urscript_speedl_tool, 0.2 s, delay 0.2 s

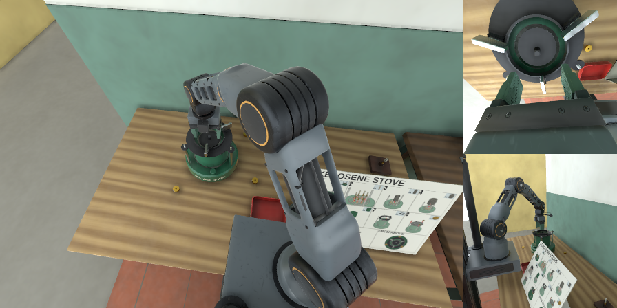R -84 586 451, 1 100 0, 100 -1 -6, 70. Base. Head 9 58. Camera 820, 0 85 52, 100 0 0

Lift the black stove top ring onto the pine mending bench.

speedl(in_tool([0.059, -0.006, 0.089, 0.00, 0.00, 0.00]), a=5)
rq_move(65)
set_base([0.000, 0.000, 0.00])
set_head([0.00, 0.00])
